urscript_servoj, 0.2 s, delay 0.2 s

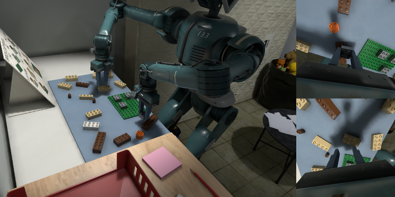R joints 98 56 -113 112 -92 74 -59, 417 -255 80, -1 -1 -100, -91 -41 1, 40. L joints 98 24 -112 116 88 -70 100, 355 56 73, 0 1 -100, 15 -99 -1, 30. Torso joints 339. Base. Camera 795 682 659, -49 -68 -55, -85 52 11
servoj([1.7136, 0.9822, -1.9654, 1.9514, -1.5982, 1.2967, -1.0350]) # right
rq_move(161) # right
servoj([1.7071, 0.4124, -1.9611, 2.0213, 1.5337, -1.2228, 1.7402]) # left
rq_move(184) # left
set_torso([0.339])
set_base([0.000, 0.000, 0.0000])

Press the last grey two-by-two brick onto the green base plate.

servoj([1.6960, 0.9923, -1.9718, 1.9259, -1.6088, 1.2805, -1.1449]) # right
servoj([1.6539, 0.1153, -1.8897, 1.8757, 1.5504, -1.2554, 1.8023]) # left
rq_move(255) # left
set_torso([0.341])
